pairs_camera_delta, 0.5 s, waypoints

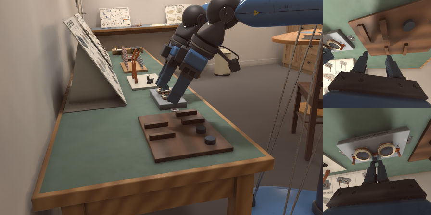R -1 -78 906, -45 87 21, 22 33 -92, 9. L 36 -33 717, -45 80 40, -21 34 -91, 52. Base. Camera 302, -4 -94 -35

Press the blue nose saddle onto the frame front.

R: position x=+2 y=+6 z=+3 grip=-9 | L: position x=+0 y=+0 z=+0 | base forward=+0 left=+0 turn_left=+0.0
